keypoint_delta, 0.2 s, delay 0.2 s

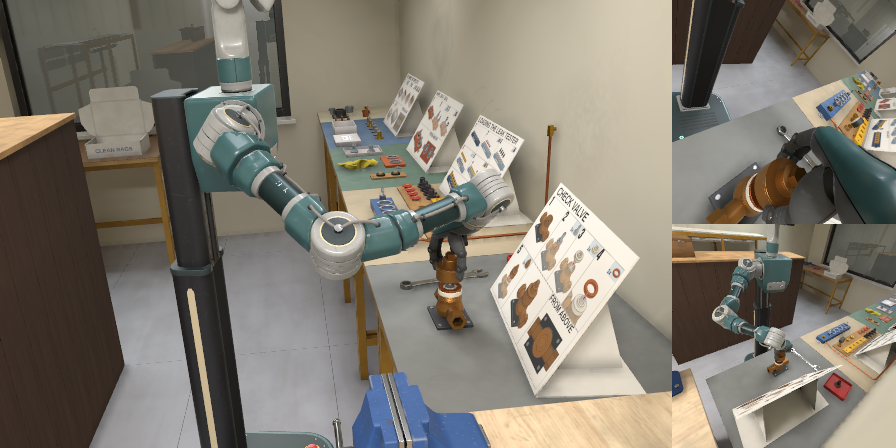R 210 562 1214, 0 100 0, -48 0 88, 52, tips 15 12 124, 24 79 125, 6 80 125, -10 42 56, -22 41 51. Base. Camera 684, -2 34 94, 100 6 0

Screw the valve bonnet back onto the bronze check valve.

R499502499494500513508500487t502527495i498486498m500486497r500500500l501499501 B500500500
